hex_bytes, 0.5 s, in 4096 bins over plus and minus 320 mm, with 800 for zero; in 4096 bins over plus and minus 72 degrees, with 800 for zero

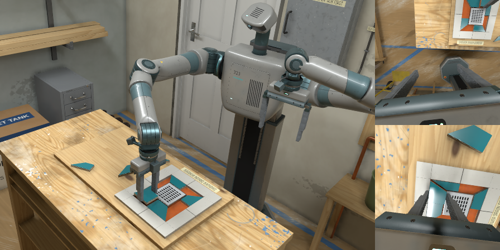R -76 920 1071, 0 100 0, 70 0 72, 56. L 378 646 1129, 0 100 0, -83 0 55, 128. Camera 974, 4 50 87, 100 -8 0

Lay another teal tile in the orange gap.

7FD7FB82F8008008009D4800801800800800800000
